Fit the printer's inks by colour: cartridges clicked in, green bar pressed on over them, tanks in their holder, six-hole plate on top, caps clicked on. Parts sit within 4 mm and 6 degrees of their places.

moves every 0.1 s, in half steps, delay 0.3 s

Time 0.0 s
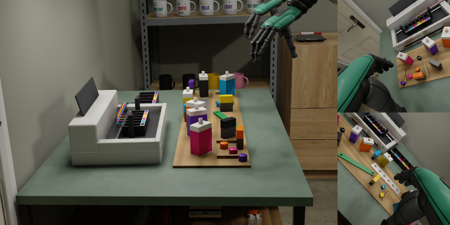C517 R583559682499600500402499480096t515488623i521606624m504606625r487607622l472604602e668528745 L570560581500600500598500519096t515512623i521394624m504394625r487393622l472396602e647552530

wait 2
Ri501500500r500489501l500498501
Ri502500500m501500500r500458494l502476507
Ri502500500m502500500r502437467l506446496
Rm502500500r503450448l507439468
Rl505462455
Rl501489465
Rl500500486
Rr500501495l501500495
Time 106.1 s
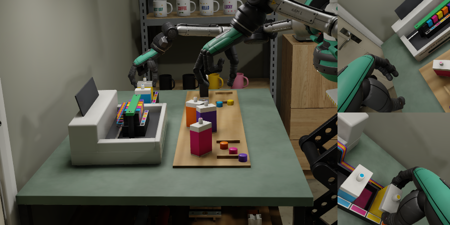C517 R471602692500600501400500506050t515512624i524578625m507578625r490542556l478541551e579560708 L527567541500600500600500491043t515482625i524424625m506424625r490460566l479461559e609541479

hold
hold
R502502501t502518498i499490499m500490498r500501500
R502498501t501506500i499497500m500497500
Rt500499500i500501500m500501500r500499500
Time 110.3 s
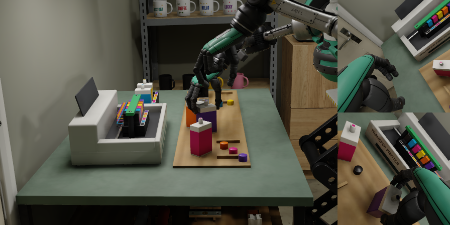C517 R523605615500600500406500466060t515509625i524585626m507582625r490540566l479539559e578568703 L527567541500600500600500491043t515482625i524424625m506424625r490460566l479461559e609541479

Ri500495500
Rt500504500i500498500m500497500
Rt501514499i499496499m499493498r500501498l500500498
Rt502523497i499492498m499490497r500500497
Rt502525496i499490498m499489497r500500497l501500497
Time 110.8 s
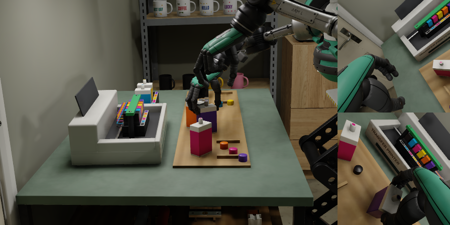C517 R523606615500600500406500466054t515509625i524578626m507579626r490540566l479539559e578569703 L527567541500600500600500491043t515482625i524424625m506424625r490460566l479461559e609541479

Rt501525496i499488498m500487497r500500497
Rr500500497l501501498
Rr500500497l500500498
Rr500500497l500500498
hold
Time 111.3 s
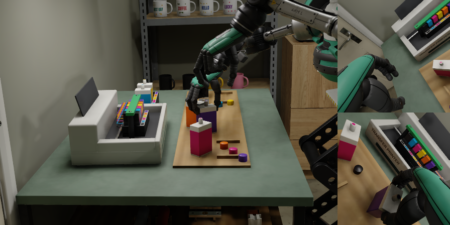C517 R523606615500600500406500466050t516512624i524578625m506578625r490540563l479539556e578569703 L527567541500600500600500491043t515482625i524424625m506424625r490460566l479461559e609541479

Rr500501497l500501498
R500494500
R500474500
R500448500r500501498l500501499
R500420500
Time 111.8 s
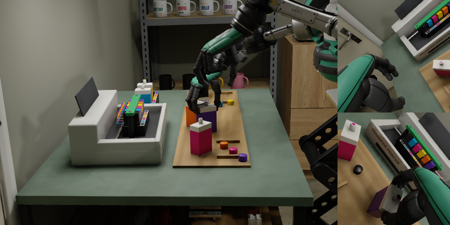C517 R523606615500600500406500466050t515512624i524578625m506578625r490540558l479540553e578569703 L527567541500600500600500491043t515482625i524424625m506424625r490460566l479461559e609541479

R499400502e482454496
R495394511t500525496r499502499l500501499e483448499
R487400523500502500500e489452504
R474420547500506500500
R463436571500508500500
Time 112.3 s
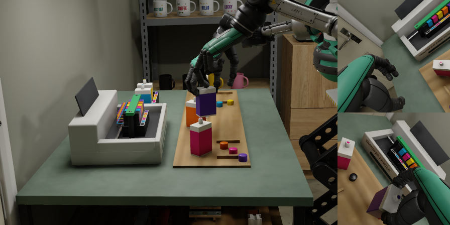C517 R523588616500600500406500466050t515512624i524578625m506577625r490542556l478541552e576563702 L527567541500600500600500491043t515482625i524424625m506424625r490460566l479461559e609541479

R455454587501510498500
R453462591500510500500
R453470593500512500500
R452476594502512501500
R452480594502510501500
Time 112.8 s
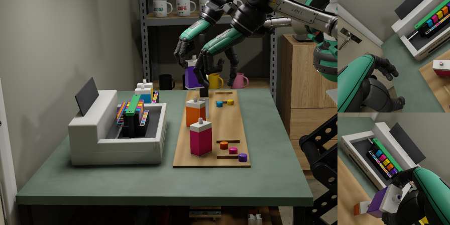C517 R515571631501600500404501472050t514512624i524578625m506578625r490543556l478542551e577554707 L527567541500600500600500491043t515482625i524424625m506424625r490460566l479461559e609541479

R451484596502510501500e522488524
R451488596500512500500
R452492594500512500500
R452498594502510501500t502525496
R452502594502510501500
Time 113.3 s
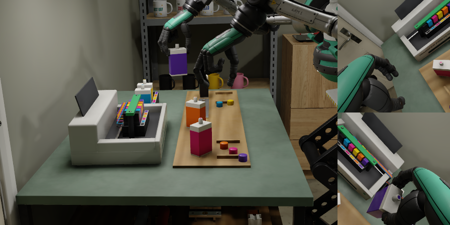C517 R502565656500600500402500481050t514512624i524578625m506578625r490543556l478542551e582551714 L527567541500600500600500491043t515482625i524424625m506424625r490460566l479461559e609541479

R451506596502512501500
R452510594501512503500
R453518593501510503500
R455528592502510501500e494496495
R457538588500510500500
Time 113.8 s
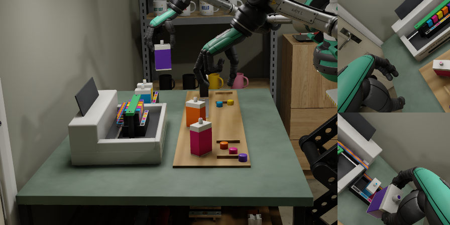C517 R488566681501600500400501491050t514512624i524578625m506578625r490543556l478542551e584550715 L527567541500600500600500491043t515482625i524424625m506424625r490460566l479461559e609541479

R457546584502510501500
R462564573502510501500
R470576559502508501500
R481578540
R488568521
